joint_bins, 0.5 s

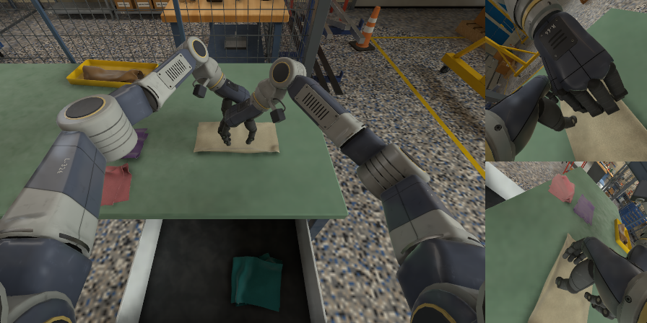R joints 13 70 -60 59 86 -80 -53, 557 12 894, -1 2 -100, 0 100 2, 44, tips 15 17 124, 21 76 126, 4 77 126, -12 77 121, -28 78 109. L joints 3 86 -85 21 121 -77 -77, 645 13 896, -1 -2 -100, 0 100 -2, 45, tips 15 -16 125, 21 -76 126, 4 -76 125, -13 -77 121, -27 -79 109. Torso joints 516. Base. Head 0 52. Camera 111 -1 1370, 61 0 -79, 0 -100 0

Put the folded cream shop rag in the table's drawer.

128 122 127 125 125 132 122 117 128 128 128 128 128 128 128 128 128 128 128 128 128 128 128 123 122 130 117 126 130 120 119 128 128 128 128 128 128 128 128 128 128 128 128 128 128 128 128 128 128 128 128 128
